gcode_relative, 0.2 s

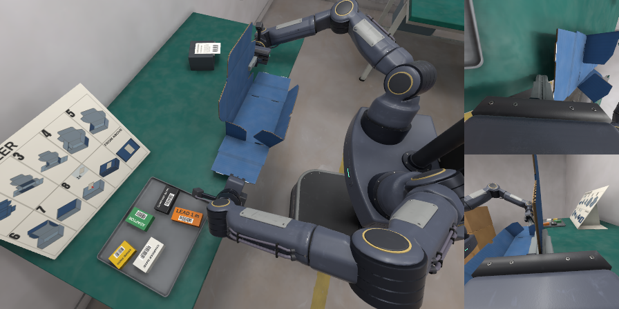R 594 -236 142, 14 98 11, 99 -14 0, 3. L 560 194 26, 0 -69 -72, -20 -71 68, 0. Base. Camera 504 473 711, 11 -49 -87, -98 -20 -1

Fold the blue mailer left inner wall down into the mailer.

T1 G91 G1 X1.1 Y4.0 Z-0.9 A-1.6 B0.3 C0.0 S0.0
T2 G91 G1 X6.2 Y-12.4 Z6.2 A-1.0 B-0.4 C-0.1 S40.0
